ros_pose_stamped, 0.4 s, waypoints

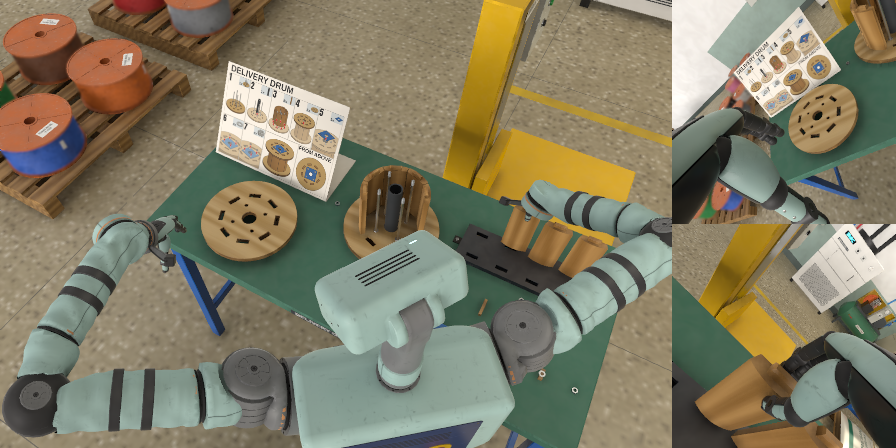R 446 -484 181, 0 0 -100, 76 -65 0, 15, tips 13 26 104, 17 53 105, 4 54 104. L 398 379 346, 0 0 -100, -94 34 0, 81, tips 13 10 103, 18 -89 104, 3 -90 105. Base. Camera -258 133 1289, 57 -9 -82, -18 -98 -1
right_pose: {position: {x: 0.4455, y: -0.4842, z: 0.1812}, orientation: {x: -0.908, y: -0.418, z: 0.002, w: 0.000}}
right_gripper: {position: 0.0147}
right_thumb: {thumb_x: 0.0131, thumb_y: 0.0264, thumb_z: 0.1039}
right_index: {index_x: 0.0174, index_y: 0.0533, index_z: 0.1050}
right_middle: {middle_x: 0.0040, middle_y: 0.0540, middle_z: 0.1045}
left_pose: {position: {x: 0.3982, y: 0.3789, z: 0.3463}, orientation: {x: -0.575, y: 0.818, z: -0.001, w: 0.000}}
left_gripper: {position: 0.0806}
left_thumb: {thumb_x: 0.0127, thumb_y: 0.0103, thumb_z: 0.1033}
left_index: {index_x: 0.0178, index_y: -0.0890, index_z: 0.1043}
left_middle: {middle_x: 0.0034, middle_y: -0.0895, middle_z: 0.1052}
base: {forward: 0.0000, left: 0.0000, turn_left: 0.000}

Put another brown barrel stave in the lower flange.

right_pose: {position: {x: 0.4452, y: -0.4838, z: 0.1921}, orientation: {x: -0.908, y: -0.419, z: 0.003, w: 0.000}}
right_gripper: {position: 0.0000}
right_thumb: {thumb_x: 0.0149, thumb_y: 0.0435, thumb_z: 0.0977}
right_index: {index_x: 0.0169, index_y: 0.0412, index_z: 0.1010}
right_middle: {middle_x: 0.0042, middle_y: 0.0483, middle_z: 0.1024}
left_pose: {position: {x: 0.3980, y: 0.3790, z: 0.3463}, orientation: {x: -0.575, y: 0.818, z: -0.001, w: 0.000}}
base: {forward: 0.0001, left: 0.0001, turn_left: 0.000}
